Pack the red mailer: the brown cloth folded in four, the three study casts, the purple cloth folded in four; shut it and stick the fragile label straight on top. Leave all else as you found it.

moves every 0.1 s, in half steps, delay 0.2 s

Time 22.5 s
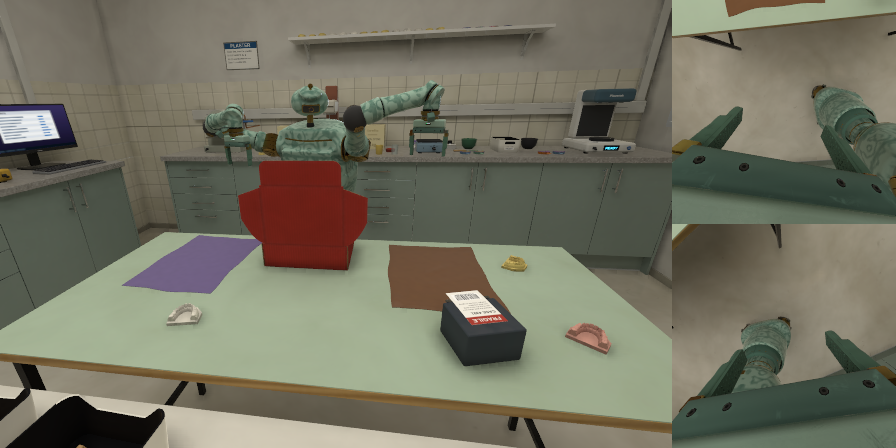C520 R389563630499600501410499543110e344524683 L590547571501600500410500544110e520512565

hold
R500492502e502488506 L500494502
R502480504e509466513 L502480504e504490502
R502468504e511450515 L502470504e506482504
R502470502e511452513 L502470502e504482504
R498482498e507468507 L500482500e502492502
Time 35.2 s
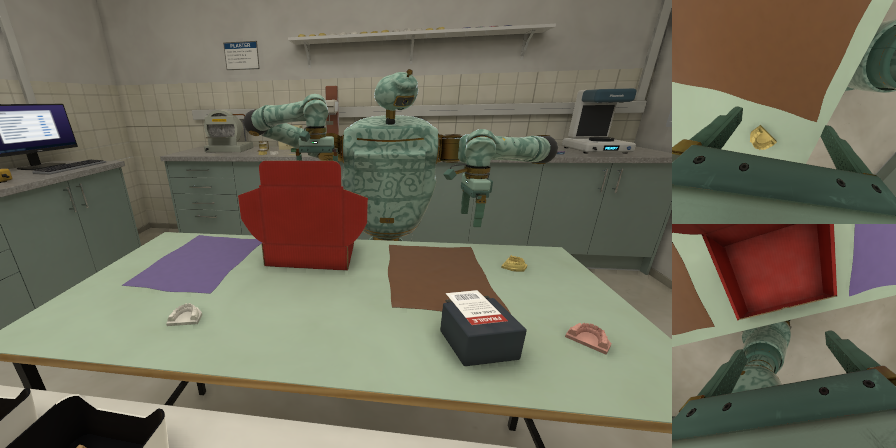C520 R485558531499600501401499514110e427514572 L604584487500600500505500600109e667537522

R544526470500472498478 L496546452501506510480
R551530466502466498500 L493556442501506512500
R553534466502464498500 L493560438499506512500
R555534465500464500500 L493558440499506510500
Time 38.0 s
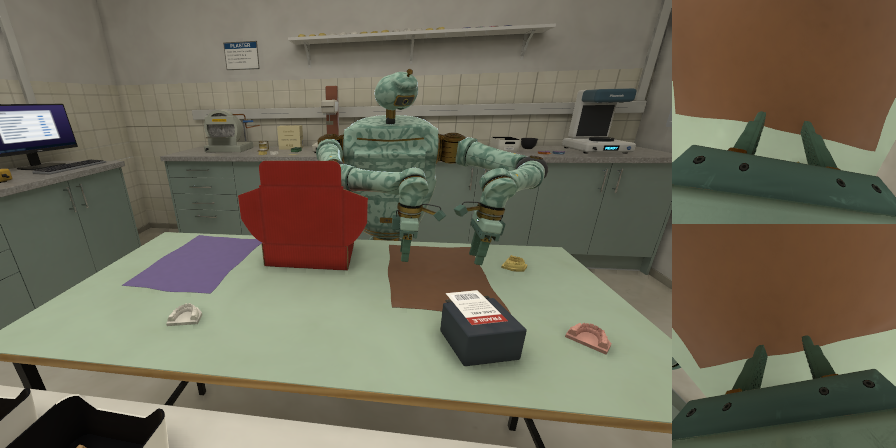C520 R550606472494600502487501401050e500553520 L602606465487599501513500599050e659552516

R500498500
hold
hold
hold
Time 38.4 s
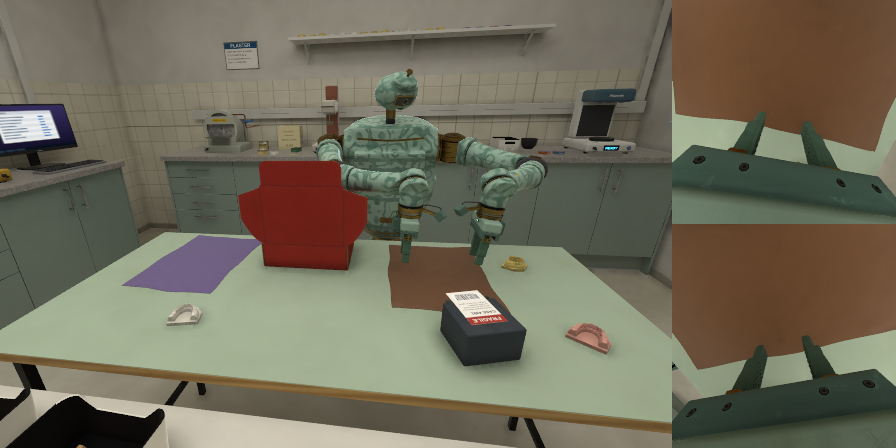C520 R550606472494600501487501401050e501553520 L602606465487599501513500599050e659552516

hold
R500496502 L498496502
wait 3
R498512500 L500512502
R498526502500498500500 L498526504500498500500
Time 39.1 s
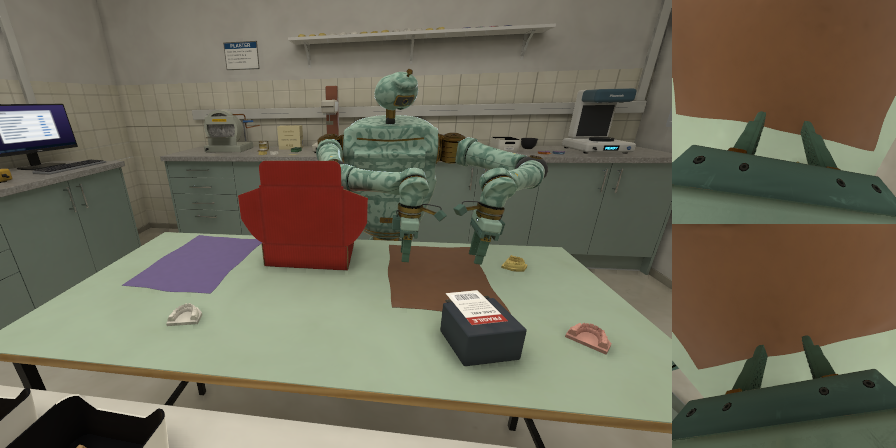C520 R550606472494600501487500401050e501553520 L602606465487599501513500599050e659552516

R496542502 L498540504
R496548502 L496548504500498500500
R498542502498498500500 L498544504
R500532502 L498530502
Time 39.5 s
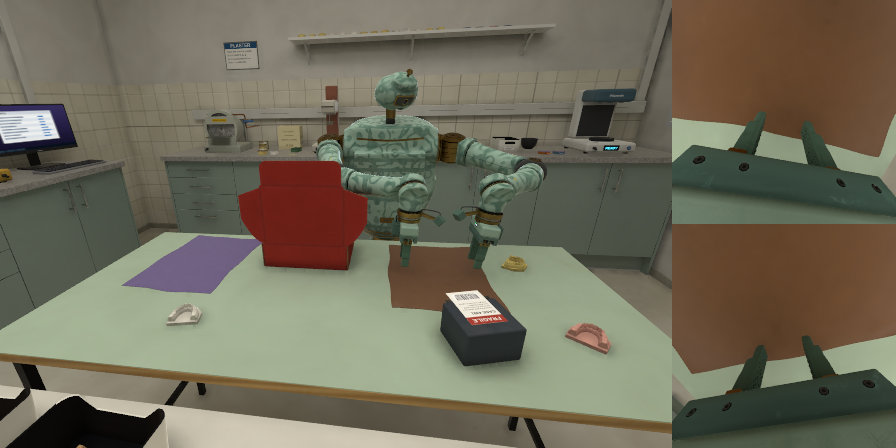C520 R550611472494600501488501401050e501556520 L602611465487599501512500599050e659555516

R500520502500500500500 L500518502
R500512500 L500512502
hold
hold
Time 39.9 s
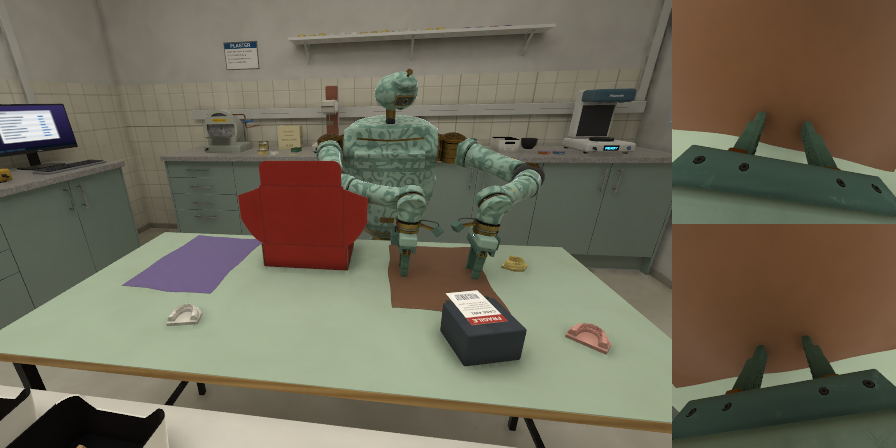C520 R550618472494600501489500401050e501560521 L601618466487599501512500599050e659558517

R500506500500500500491 L498504500500500500491
R502504500
R502504500502500502491 L498502500500500500491
hold
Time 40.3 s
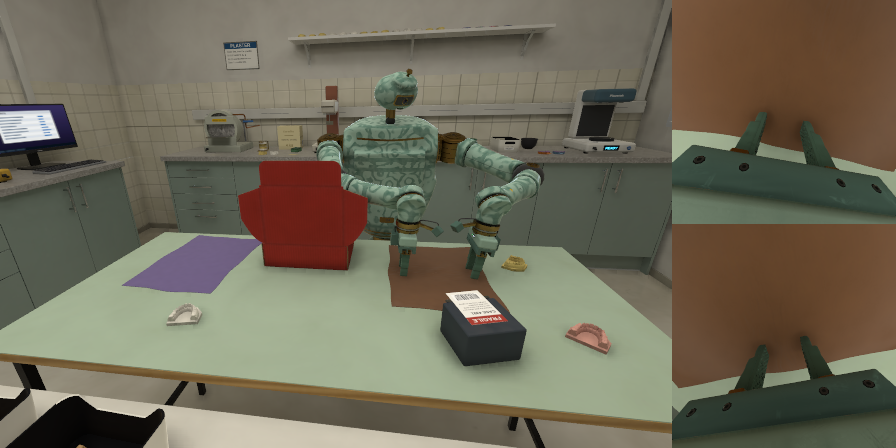C520 R550618472494600500489500401041e501560521 L601618466487599501512500599041e658558517

R500504502500500500491 L500502500500500500491
hold
R498504502500500500491 L500502500500500500491
hold
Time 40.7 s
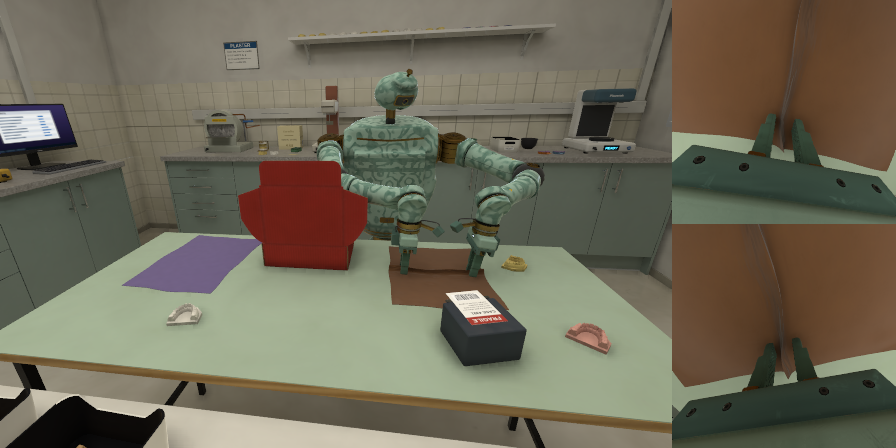C520 R550618472494600501489500401024e501560521 L601618466487599501512500599024e658558517

R500502500500500502493 L500502500500500500493
hold
R500504502502500500497 L500502500500500500497
hold
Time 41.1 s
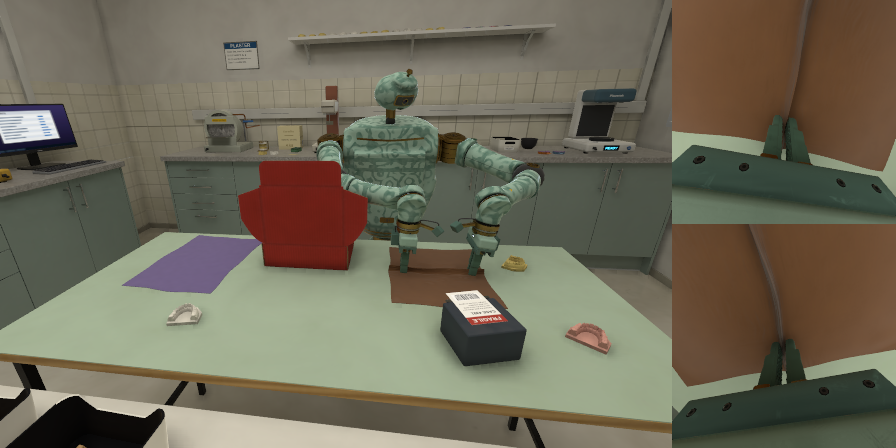C520 R550618472494600500489500401007e501560521 L601618466487599501512500599007e658558517

R500504500500500500497 L500502502500500500497
hold
hold
hold
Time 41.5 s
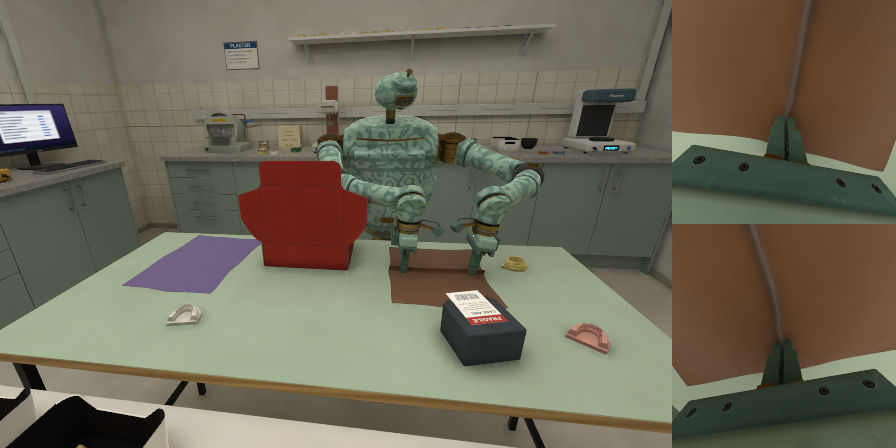C520 R550618472494600501489500401002e501560521 L601618466487599501512500599002e658558517

R498500502 L500500500
R498496502 L500496500
R498484500 L502482500
R498466500 L502466502
R498446502500502500500 L500446502500502500500
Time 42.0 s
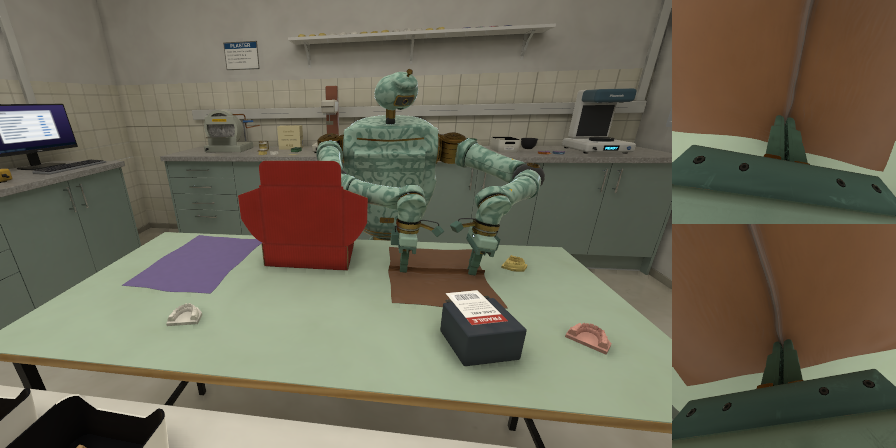C520 R550618472494600501489500401002e501560521 L601618466487599501512500599002e658558517

R496432504498504500500 L494432498500504500500
R493428511496510500500 L483428491496510502500
R487430515492518499500 L469432486494520502500
R482438520490526497500 L454440482492528503500
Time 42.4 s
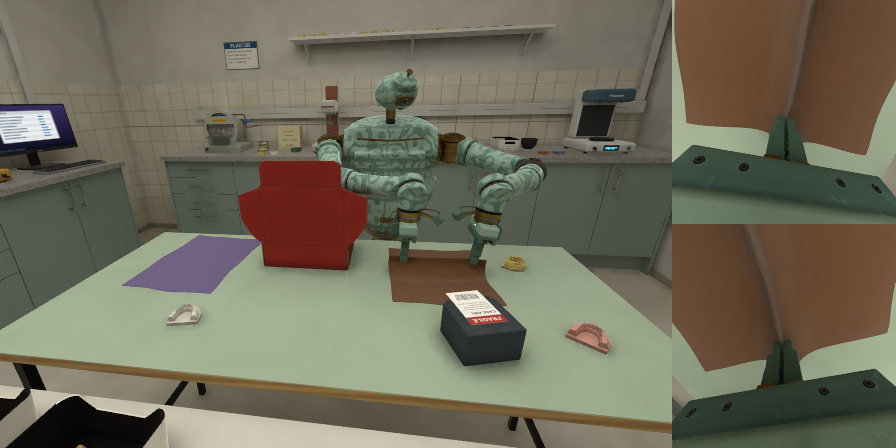C520 R550608472494600500487499401002e499554520 L601608466487599501513501599002e659553516

R478444524488532497500 L446444476488532505500
R476448526486534499500 L444446474486534505500
R476448528486534499500 L444448474488536505500
R476446528486534497500 L442448475488536505500
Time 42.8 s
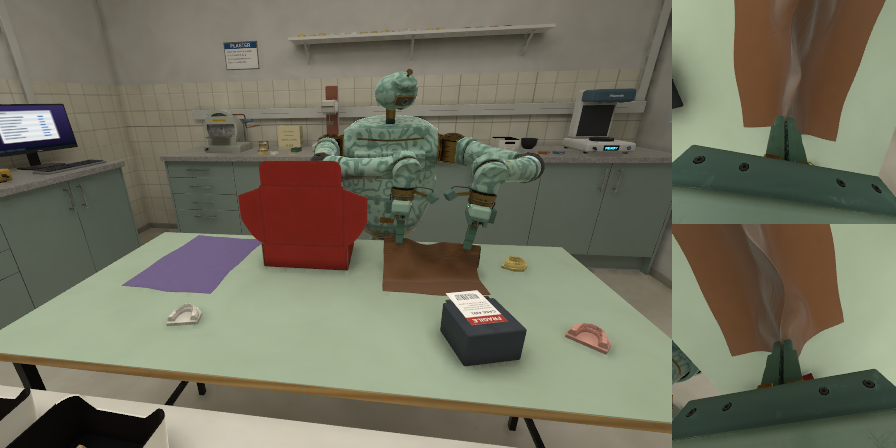C520 R546594476495600493470491405002e489546519 L592595461484599498531507595002e653549512

R476446526486536497500 L442448477486534505500
R476446526486536499500 L444446474487534507500
R478446526486534499500 L444446474487536507500
R476448526486532497500 L444448476488534505500
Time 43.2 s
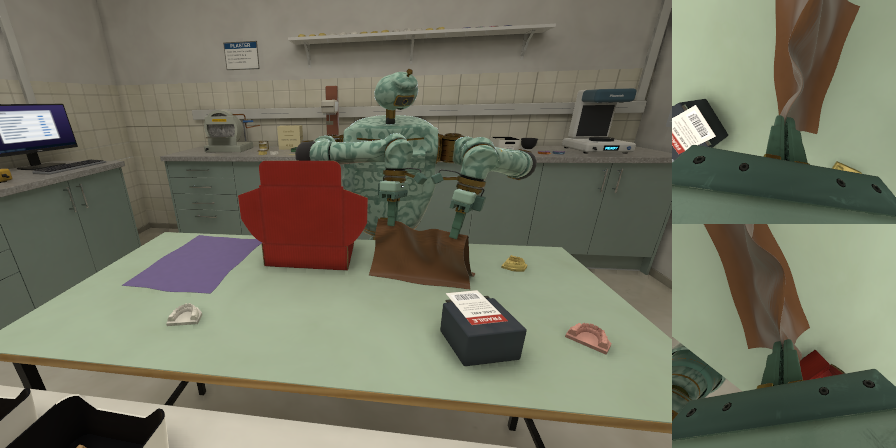C520 R541583481493598482447482417002e479535521 L580584456480598494554516583002e643545507

R478452526486532497500 L446452478488532505500
R482460522490526499500 L456462481490526503500
R487470515494518498500 L471470486492520503500
R495486508496510500500
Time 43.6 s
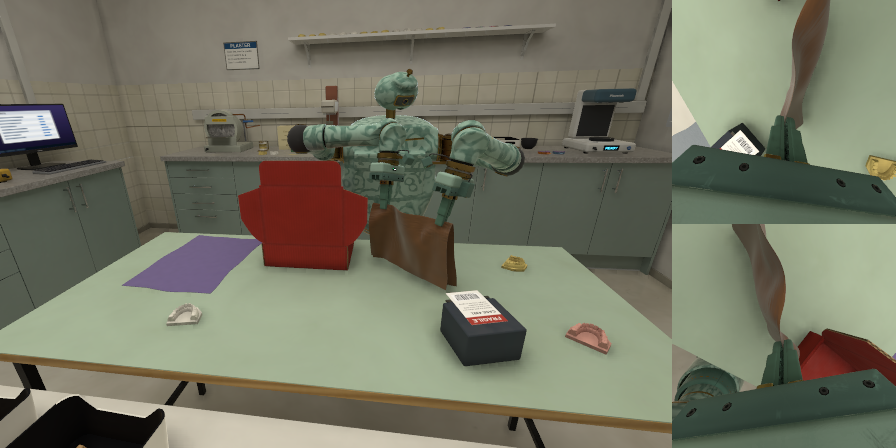C520 R536573486490596474430475433002e474523525 L570574451475597492570523567002e631541503

R505500508498504500500 L500500502498504500500
R519518514502502498500 L517520513500500498500
R532534523504500494500 L532534523502500496500
R545548532505500492500e519534484 L545548532505500494500
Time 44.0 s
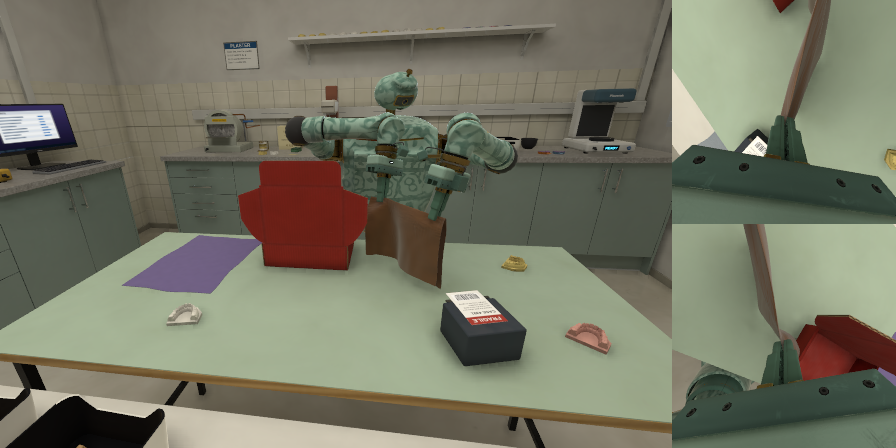C520 R534569489488595471423472443002e473519526 L564569448473596492578527557002e627540502

R551556540507500491500e527540482 L553556538507500491500
R556560542507500491500 L556562542507500491500
R556562544505500492500 L558562541507500491500
R556562544505500492500 L558562541507500491500
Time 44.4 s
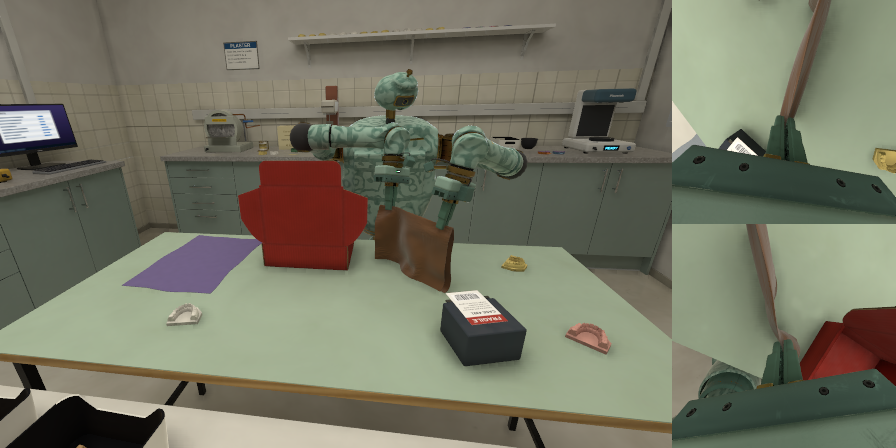C520 R543579495492596475421478442002e477525523 L573579454477597494579522558002e637545504

R556560542507500489500 L556562542507500489500
R556560542507500489500 L556564542507500489500
R556562544507500489500e533556491 L556562542507500489500
R556562544507498489500e538558495 L558562541507500491500
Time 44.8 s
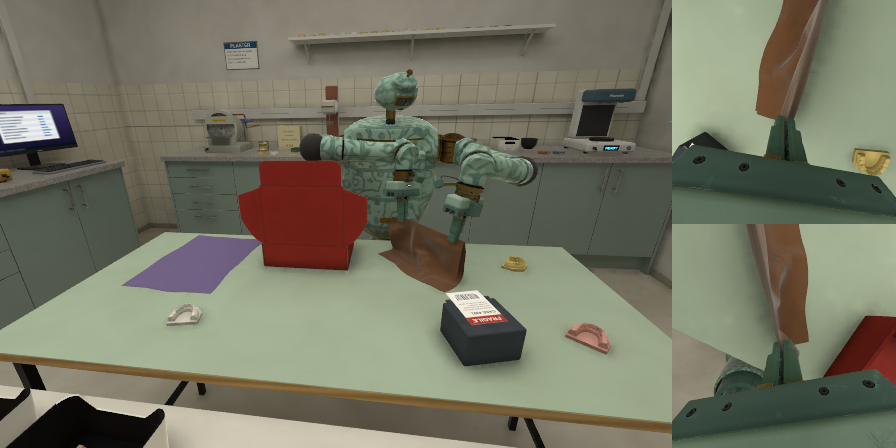C520 R553590503497598478420485442002e484533520 L583591462482598498580516558002e648552509

R556560542505500492500e538556497 L555562540507500491500
R553556540505500492500e538552501 L553558538507500491500
R547552536505500492500 L549554536505500492500
R536540527505500492500 L536538527504500494500
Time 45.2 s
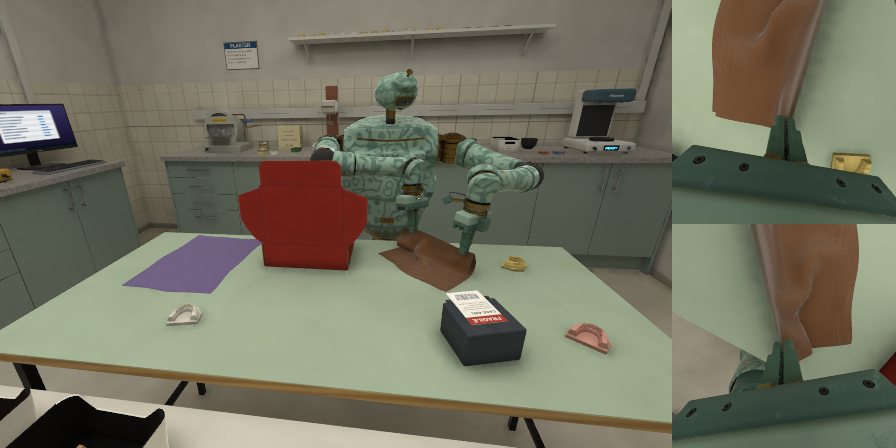C520 R567605513505599484419494441002e493544519 L597606472489599504580507559002e658557516

R524526518 L524524518504500496500
R509512509 L513512507
R502502504
hold
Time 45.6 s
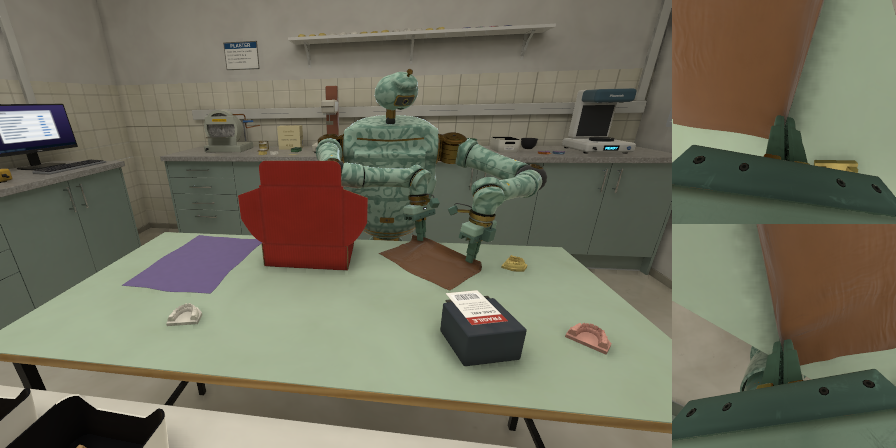C520 R575614519509599487419500441002e499552520 L605615478494600507581501559002e663560521

hold
hold
R498500502500500500540 L500500500500500498540
R498500502500500500540 L500500500500500498540
R500498500500500500540 L498500502500500500540
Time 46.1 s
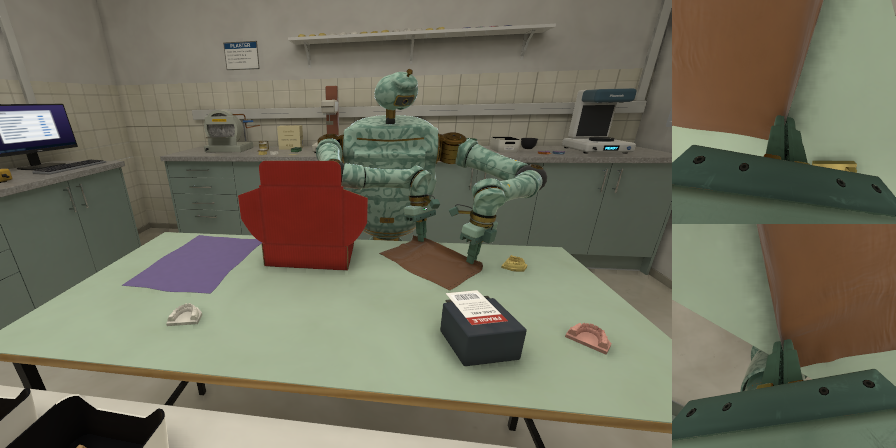C520 R575615519509599487419500441002e499553520 L605615478494600508581500559002e663560521

R500498500500500500536 L498498502500500500536
hold
hold
R500498500 L500498500
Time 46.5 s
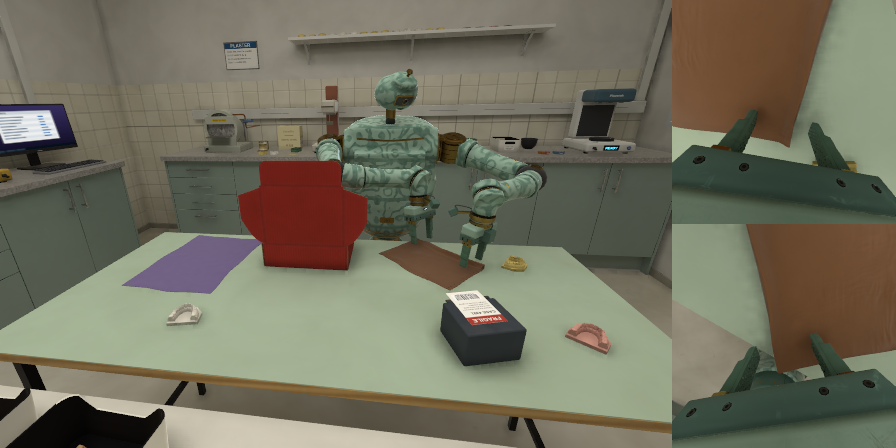C520 R575615519509599487419500441071e499552520 L605616478495600508581500559072e663560521

R500488500 L500488500
R500474502 L500474502
R500456500500498500500 L498456502
R498446496500494500500 L498444504500496500500
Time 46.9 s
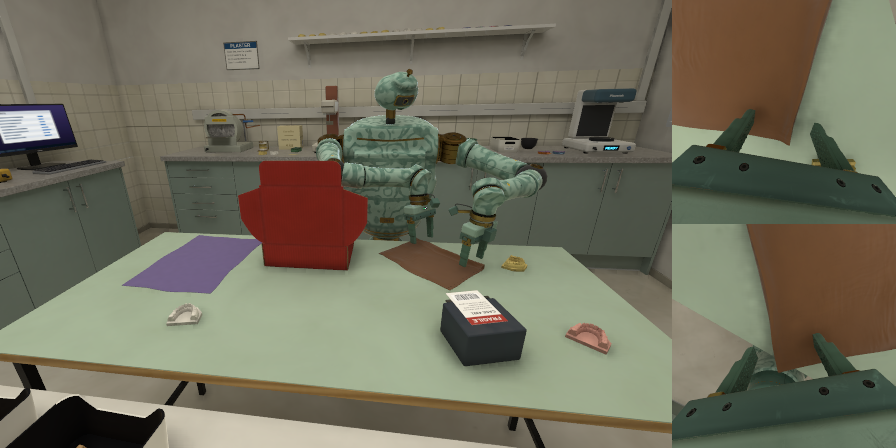C520 R575613519509599487419500441078e499552520 L605614478495600508581500559078e663560521

R495452488500486500500 L495452508500486502500
R494468480500478500500 L491468513500476502500
R492484473500470500500 L487484515500470500500
R489494469500464498500 L485494515500466500500
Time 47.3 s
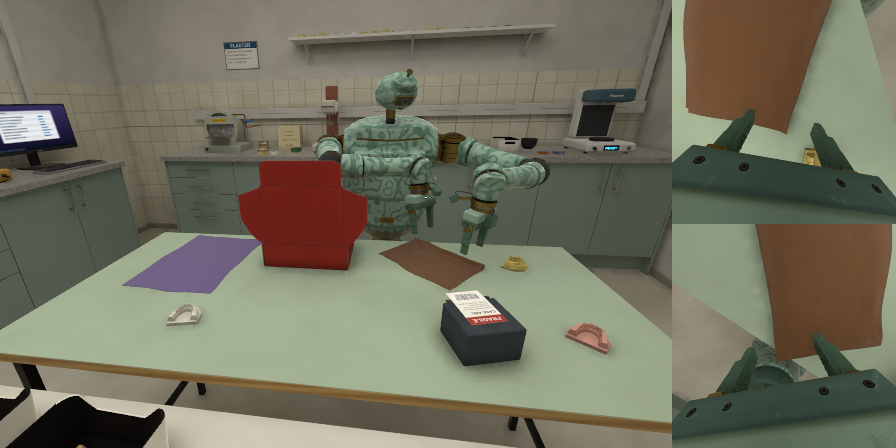C520 R575604517511599488424500435078e498545519 L604604479493600507576500565078e664555520

R487500467498462498500 L483498517500462502500
R489500467498462498500e484530503 L483500517500462502500
R489500467498462500500e488528503 L483500517502462502500
R487500467498462500500 L485498517502462502500
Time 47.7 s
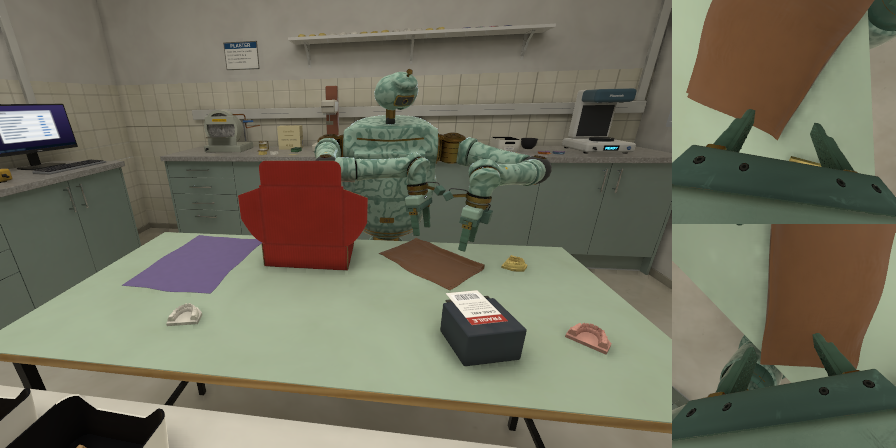C520 R573602510514599491444501417078e493548519 L601603483491600505557501582078e665553521

R487500467500464500500 L485498517500462502500
R489500469500464500500 L486500519500462502500
R489500469498462498500 L484500519500462502500
R489500467498462498500 L483498517500462502500
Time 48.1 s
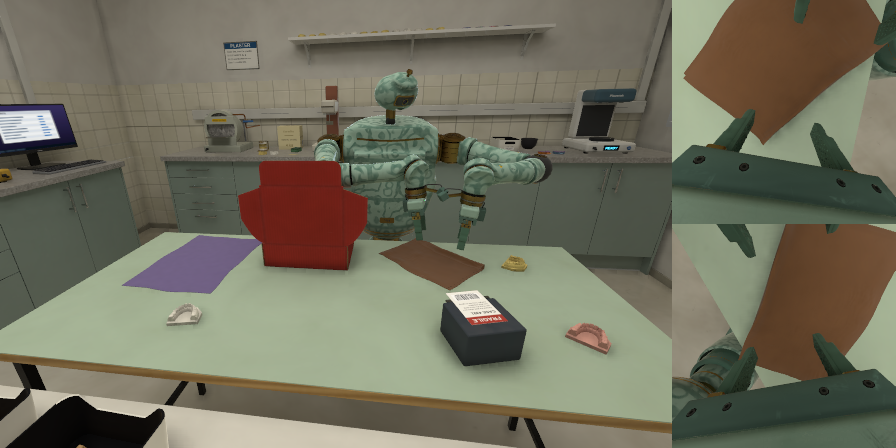C520 R570603504516599495466501406078e491553520 L598603485489599503535501594078e666552521

R487500467498462500500 L483498517502464502500
R489498469498462500500 L485500517502464502500
R489500469498462500500 L485500517500462502500
R487500469500462498500 L485498517500462502500
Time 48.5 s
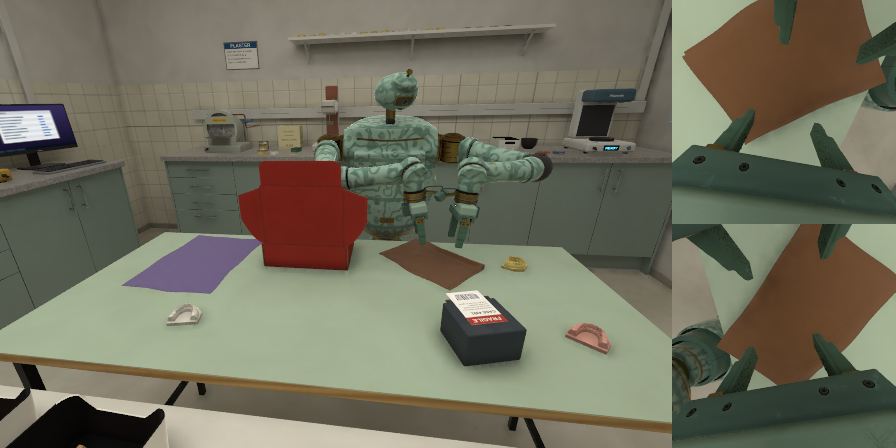C520 R568603496517599500497501400078e491556520 L594603490488599499504501600078e666551521

R487500469500462498500 L485498517500462502500
R487500467498462500500 L485500517500462500500
R487500469498462500500 L486500519502462502500
R487500469498464500500 L485498517502462502500
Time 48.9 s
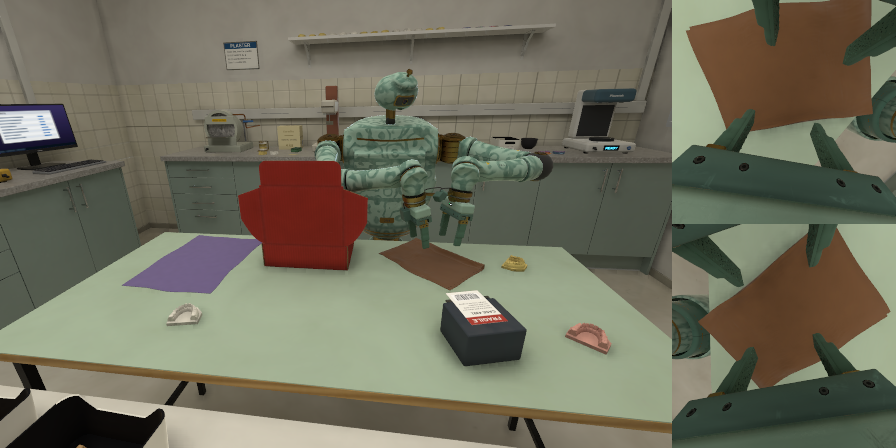C520 R565603489517598506525501403078e493558521 L591603493487599495475501597078e666550521

R487500469498464500500 L485498517500464502500
R490500473498466498500 L487500515500468502500
R492500481498476498500 L491500513500476500500
R495498486500484500500 L493500509500484500500
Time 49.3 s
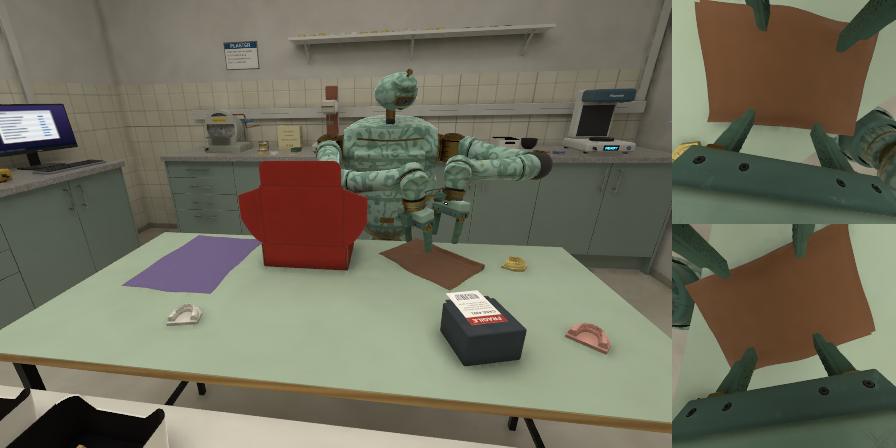C520 R563603482515598510551501414078e497558521 L588603497488599493450500586078e664549519

R498498494 L496498504500492500500
hold
R500500500498500500500
hold
